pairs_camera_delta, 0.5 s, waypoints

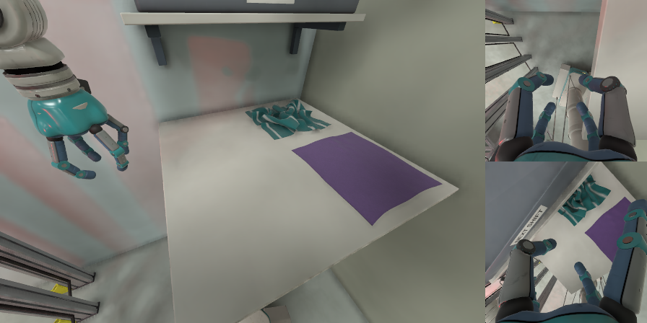R 127 -310 241, -12 49 86, 36 83 -42, 43, tips 0 -28 123, 96 0 109, 0 28 123, -93 0 112. L -257 -2 307, 0 73 68, 36 -63 68, 55, tips 0 34 123, 34 0 123, 0 -34 123, -34 0 124. Base. Head -6 42. Camera 297, 0 -74 -67

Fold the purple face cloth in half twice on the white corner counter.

R: position x=-12 y=+96 z=+5 rotation rx=-8.6 ry=+3.1 rz=-1.7 grip=-1 thumb thumb_x=+0 thumb_y=+0 thumb_z=+1 index index_x=+0 index_y=+0 index_z=+0 middle middle_x=+0 middle_y=+0 middle_z=+0 ring ring_x=-3 ring_y=+0 ring_z=-3 | L: position x=+0 y=+0 z=+0 index index_x=+0 index_y=+0 index_z=+0 middle middle_x=+0 middle_y=+0 middle_z=+0 ring ring_x=+0 ring_y=+0 ring_z=+0 | base forward=+0 left=+0 turn_left=+0.0 | head pan=-0.1 tilt=-0.6
